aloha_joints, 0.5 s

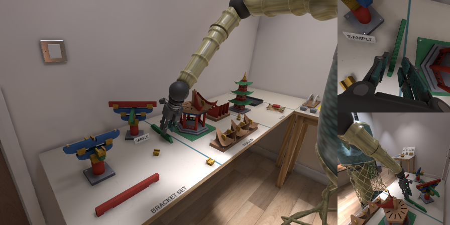R joints 102 54 32 113 46 50 116, 647 -414 72, 31 -22 -93, -56 -83 1, 33. Torso joints 816. Camera 329 357 502, 35 -86 -38, -92 -38 3
[1.782, 0.944, 0.566, 1.972, 0.808, 0.876, 2.021, 0.30, 0.816]

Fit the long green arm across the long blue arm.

[1.704, 0.916, 0.579, 1.920, 0.758, 0.843, 2.059, 0.30, 0.816]
